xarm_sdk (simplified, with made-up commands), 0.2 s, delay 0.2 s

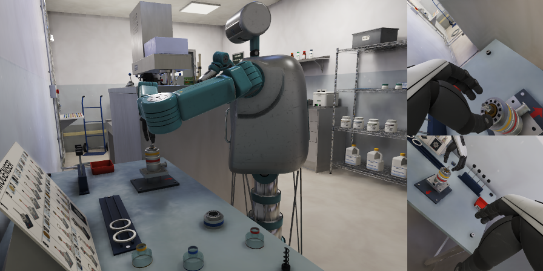R 332 -228 348, 0 0 -100, 70 71 0, 96, tips 15 -12 123, 21 106 124, 4 106 125. L 445 160 195, -4 -6 -100, -71 71 -1, 38, tips 16 -21 124, 24 -74 126, 7 -73 125. Base. Camera -109 1109 393, 32 -93 -18, -95 -32 -3
right.set_servo_cartesian([332.1, -228.3, 348.2, -179.8, -0.1, 135.4])
right.set_gripper_position(850)
right.move_thumb(15.1, -12.1, 123.1)
right.move_index(21.2, 105.7, 124.2)
right.move_middle(4.1, 106.4, 125.3)
left.set_servo_cartesian([445.3, 160.2, 195.1, -179.2, -4.1, -135.0])
left.set_gripper_position(335)
left.move_thumb(15.5, -20.6, 124.4)
left.move_index(24.2, -73.5, 125.9)
left.move_middle(6.5, -73.3, 125.2)
base.move(0.0, 0.0, 0.0)

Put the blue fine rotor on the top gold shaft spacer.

right.set_servo_cartesian([332.1, -228.2, 348.1, -179.8, -0.1, 135.4])
right.move_thumb(15.0, -12.0, 123.1)
right.move_index(21.2, 105.6, 124.3)
right.move_middle(4.0, 106.3, 125.3)
left.set_servo_cartesian([474.0, 207.9, 211.6, -179.1, -3.4, -127.8])
left.set_gripper_position(506)
left.move_thumb(14.6, -11.1, 124.4)
left.move_index(23.4, -82.7, 125.9)
left.move_middle(6.5, -82.7, 125.2)
